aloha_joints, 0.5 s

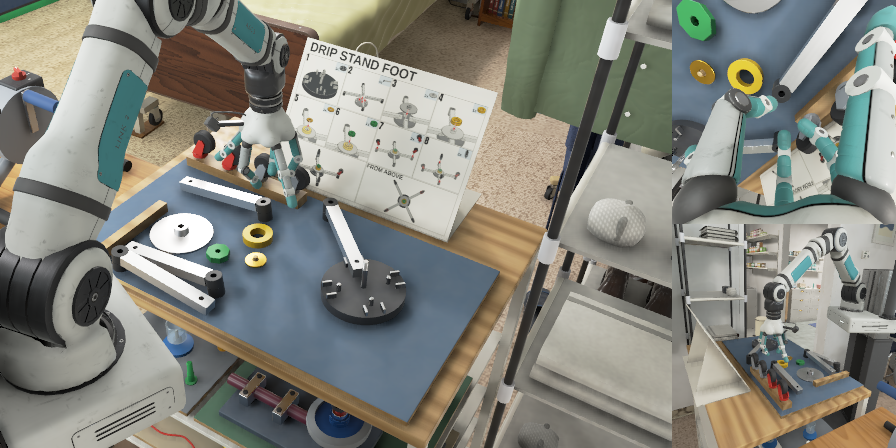R joints -34 40 89 -2 52 29, 557 325 109, 0 -4 -100, 99 12 -1, 37, tips 0 -26 147, 108 -35 134, 15 21 146, -15 21 146, -113 -37 129. Torso joints 696. Base. Camera -55 -645 908, 49 61 -62, 80 -60 5
[-0.592, 0.705, 1.546, -0.043, 0.915, 0.501, 0.23, 0.000, -0.026, 0.147, 0.108, -0.035, 0.134, 0.015, 0.021, 0.146, -0.015, 0.021, 0.146, -0.113, -0.037, 0.129, 0.696, 0.000, 0.000, 0.000]

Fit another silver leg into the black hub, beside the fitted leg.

[-0.747, 0.768, 1.503, -0.059, 0.892, 0.371, 0.23, 0.000, -0.026, 0.147, 0.113, -0.036, 0.128, 0.015, 0.022, 0.146, -0.015, 0.022, 0.146, -0.113, -0.037, 0.129, 0.696, 0.000, 0.000, 0.000]
